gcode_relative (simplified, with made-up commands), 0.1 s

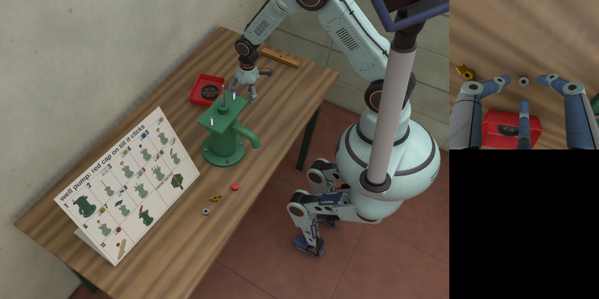R 455 -5 762, -1 0 -100, -1 100 0, 52, tips 0 -34 146, 29 17 146, -29 17 147. Base. Camera -79 982 1897, 32 -50 -80, -84 -54 0

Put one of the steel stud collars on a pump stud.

G91 G1 X0.0 Y0.0 Z-7.9 A0.0 B0.0 C0.0 S41.3
